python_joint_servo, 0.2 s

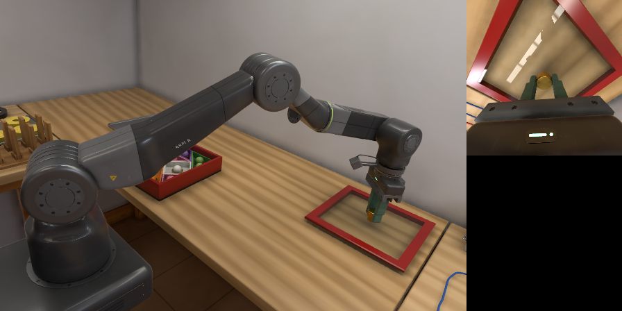R joints 24 72 29 0 79 21, 709 -359 36, 0 0 -100, 70 71 0, 31. Torso joints 485. Base. Camera -120 -568 538, 67 59 -44, 69 -72 9
arm.servo_j([0.418, 1.263, 0.509, 0.003, 1.372, 0.362])
arm.gripper.move(0.031)
torso.move(0.485)
base.move(0.000, 0.000, 0.000)

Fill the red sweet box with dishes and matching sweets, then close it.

arm.servo_j([0.417, 1.228, 0.500, 0.003, 1.414, 0.363])
arm.gripper.move(0.000)
